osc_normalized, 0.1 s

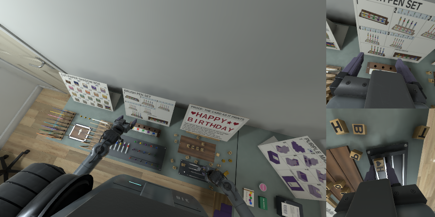R 104 -357 31, 0 0 -100, -100 0 0, 33. L 312 301 229, 67 0 -74, 0 -100 0, 94. Base. Camera 210 14 1006, 30 8 -95, 26 -97 0

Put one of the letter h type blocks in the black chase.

[0.000, 0.000, 0.000, 0.000, 0.000, 0.000, 0.23, 0.000, 0.000, 0.000, 0.000, 0.000, 0.000, -1.00, 0.000, 0.000, 0.000]
